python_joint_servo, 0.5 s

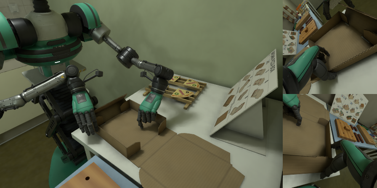R joints 41 33 -66 125 8 -104 92, 406 -65 844, 4 7 -100, 91 -42 1, 96, tips 15 -14 122, 20 95 127, 4 106 125, -13 107 121, -28 104 102. L joints 51 19 -33 65 66 -86 -69, 557 115 819, 0 7 -100, 0 100 7, 43, tips 13 -8 123, 15 -89 124, 6 -44 74, -10 -40 66, -21 -39 59. Torso joints 259. Base. Camera 968 -350 1317, -60 62 -50, 74 67 -4
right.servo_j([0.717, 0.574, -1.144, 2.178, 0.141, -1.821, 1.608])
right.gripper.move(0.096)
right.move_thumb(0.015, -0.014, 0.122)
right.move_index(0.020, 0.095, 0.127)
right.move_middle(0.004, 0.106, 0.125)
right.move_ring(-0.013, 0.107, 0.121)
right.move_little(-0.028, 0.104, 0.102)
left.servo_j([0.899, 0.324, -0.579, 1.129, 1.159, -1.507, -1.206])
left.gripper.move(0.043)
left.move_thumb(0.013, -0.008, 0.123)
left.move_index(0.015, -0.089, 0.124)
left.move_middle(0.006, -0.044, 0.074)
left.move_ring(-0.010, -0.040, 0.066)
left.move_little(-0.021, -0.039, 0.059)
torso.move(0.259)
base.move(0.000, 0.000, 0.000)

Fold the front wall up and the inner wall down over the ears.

right.servo_j([0.786, 0.522, -0.989, 2.001, 0.398, -1.778, 1.520])
right.gripper.move(0.087)
right.move_thumb(0.015, -0.010, 0.123)
right.move_index(0.022, 0.099, 0.126)
right.move_ring(-0.013, 0.106, 0.121)
left.servo_j([0.903, 0.312, -0.607, 1.104, 1.126, -1.499, -1.198])
left.gripper.move(0.029)
left.move_thumb(0.015, -0.016, 0.122)
left.move_index(0.015, -0.093, 0.125)
left.move_ring(-0.010, -0.040, 0.065)
torso.move(0.258)
